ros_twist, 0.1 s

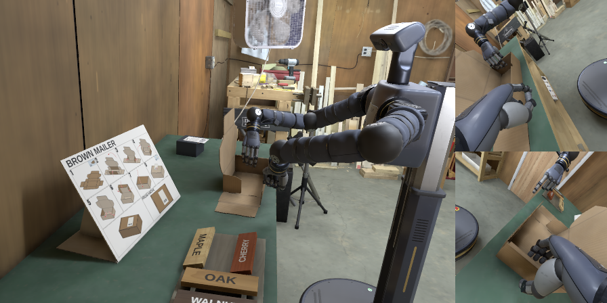R 543 -135 58, 0 1 -100, -9 100 1, 47, tips 15 16 124, 21 78 125, 3 77 125, -13 78 121, -28 80 109. L 421 223 73, 0 -1 -100, -13 99 -1, 0, tips 33 -78 95, 29 -110 121, 5 -40 64, -10 -37 59, -22 -37 55. Base. Camera 417 1315 579, 16 -94 -31, -98 -19 6

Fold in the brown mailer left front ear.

right_twist: {linear: {x: 0.001, y: -0.001, z: 0.192}, angular: {x: -0.04, y: 0.01, z: -0.05}}
right_gripper: {position: 0.047}
right_thumb: {thumb_x: 0.000, thumb_y: 0.000, thumb_z: 0.000}
right_index: {index_x: 0.000, index_y: 0.000, index_z: 0.000}
right_middle: {middle_x: 0.000, middle_y: 0.000, middle_z: 0.000}
right_ring: {ring_x: 0.000, ring_y: 0.000, ring_z: 0.000}
right_little: {little_x: 0.000, little_y: 0.000, little_z: 0.000}
left_twist: {linear: {x: 0.000, y: 0.000, z: 0.000}, angular: {x: 0.00, y: 0.00, z: 0.00}}
left_gripper: {position: 0.000}
left_thumb: {thumb_x: 0.000, thumb_y: 0.000, thumb_z: 0.000}
left_index: {index_x: 0.000, index_y: 0.000, index_z: 0.000}
left_middle: {middle_x: 0.000, middle_y: 0.000, middle_z: 0.000}
left_ring: {ring_x: 0.000, ring_y: 0.000, ring_z: 0.000}
left_little: {little_x: 0.000, little_y: 0.000, little_z: 0.000}
cmd_vel: {linear: {x: 0.000, y: 0.000}, angular: {z: 0.00}}
